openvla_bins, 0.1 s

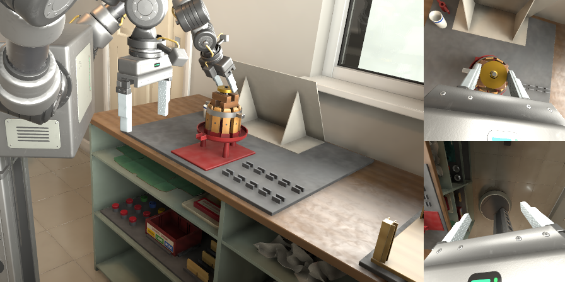R -130 -48 809, -8 92 38, -47 30 -83, 110. L 49 -185 1383, 35 63 69, 69 32 -64, 57. Base. Camera 598, 8 -92 -38

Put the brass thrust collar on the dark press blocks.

128 128 128 128 128 128 255 128 130 129 128 128 128 110 128 128 128
